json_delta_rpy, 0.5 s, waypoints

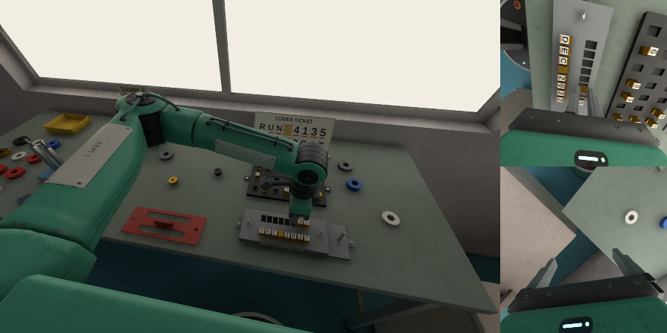R 429 -549 231, -1 0 -100, 58 81 -1, 110. L 443 -63 68, 0 0 -100, 100 -1 0, 15. Base. Camera 134 10 569, 69 12 -72, 17 -99 0

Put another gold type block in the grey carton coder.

{"right": {"position": {"x": -0.1, "y": 0.2, "z": 0.1}}, "left": {"position": {"x": -0.4, "y": -2.5, "z": -13.1}, "rotation": {"roll": -0.1, "pitch": 0.1, "yaw": 0.0}, "grip": 0.08}, "base": {"forward": 0.1, "left": 0.0, "turn_left": 0.0}}
